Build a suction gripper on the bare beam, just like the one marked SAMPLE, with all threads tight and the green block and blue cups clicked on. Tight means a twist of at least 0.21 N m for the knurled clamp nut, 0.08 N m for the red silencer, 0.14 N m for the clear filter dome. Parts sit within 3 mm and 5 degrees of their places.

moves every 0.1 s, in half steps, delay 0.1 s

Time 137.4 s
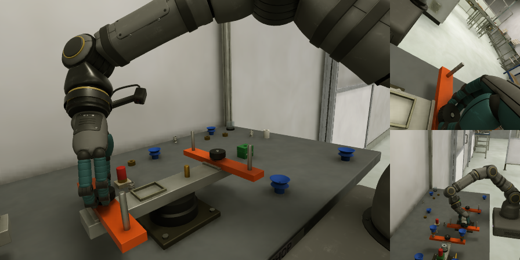C514 R465536323500600501515501401024t513521604i518558605m504558605e532467338

R500498500500624500500t502522493i499485496m500493498
R500498500500638500500
R502498501499642502500t503525491i499483494m500493497
R500500503500642500500t503528489i499482493m500492497
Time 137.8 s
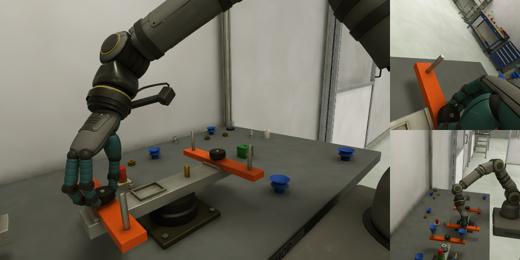C514 R465536323501600500446501416023t512521605i517557606m503557605e546456332

R500500503500640500500t504529489i500481493
R502500504500634500500
R502500504502616501500i499481493
R500500503502596501500
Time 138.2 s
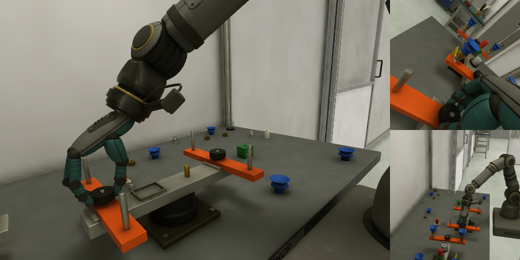C514 R465536323501600500403501476022t511523604i520558605m503557605e556449320

R500500503502578501500t506526490e514492450
R500500503502572501500
R500500503500572500500
R500500503500576500500
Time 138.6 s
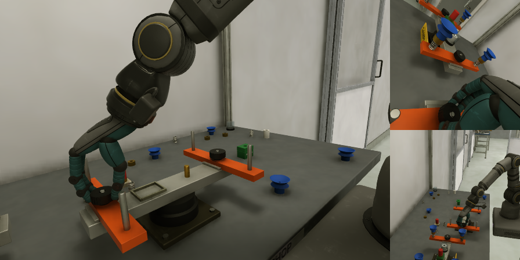C514 R465536323501600499402501519022t512523604i518559605m502557605e558448313

R500498503502578501500e489504463
R499498504503584500500t504527489i499478492
R499498504503602500500
R499498504503620500500
